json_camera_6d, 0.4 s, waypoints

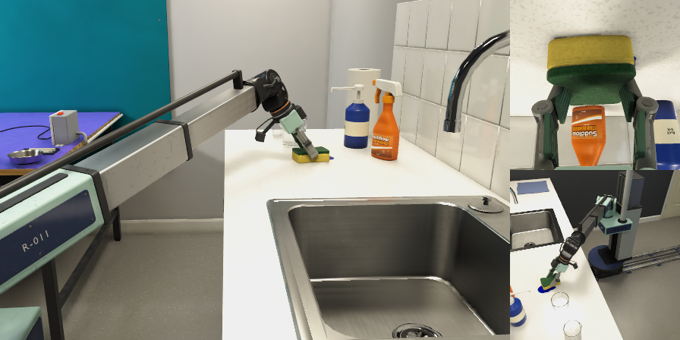R 154 -56 1369, 56 75 35, -22 -27 94, 48. Base. Camera 1266, 0 -96 -28
{"arm": {"position": [0.154, -0.056, 1.369], "rotation": [-0.800, 0.600, -0.017, -0.221, -0.269, 0.937], "gripper": 0.048}, "base": [0.000, 0.000, 0.000]}

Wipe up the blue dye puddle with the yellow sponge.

{"arm": {"position": [0.147, -0.066, 1.412], "rotation": [-0.801, 0.598, -0.018, -0.223, -0.271, 0.936], "gripper": 0.046}, "base": [0.000, 0.000, 0.000]}
